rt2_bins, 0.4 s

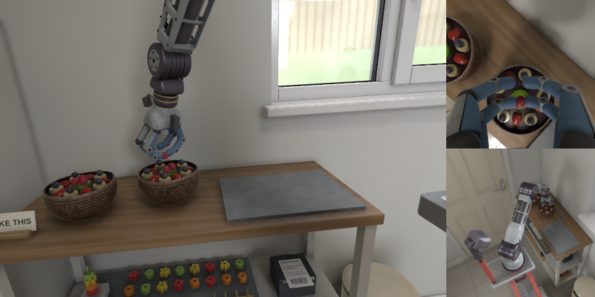R 678 -559 121, 23 -25 -94, -73 -68 0, 9, tips 18 -14 129, 18 11 129, -18 13 131, -18 -14 130. Camera 559 118 329, -8 -95 -29, -99 10 -5

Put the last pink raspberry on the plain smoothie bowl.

0 130 128 109 128 128 128 237 128 128 128 128 128 128 128 128 128 128 128 128
